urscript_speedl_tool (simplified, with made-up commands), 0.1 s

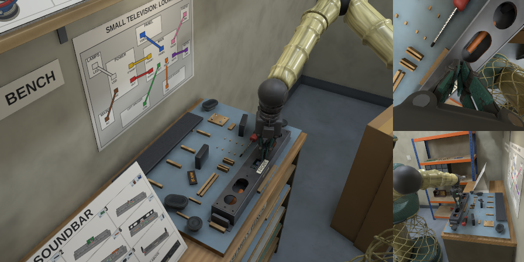R 224 809 904, 0 100 0, 99 -1 -15, 8. Base. Camera 897, 0 62 78, 100 1 0

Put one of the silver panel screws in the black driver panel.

speedl(in_tool([0.000, 0.000, 0.000, 0.00, 0.00, 0.00]), a=5)
rq_move(255)
set_base([0.000, 0.000, 0.00])
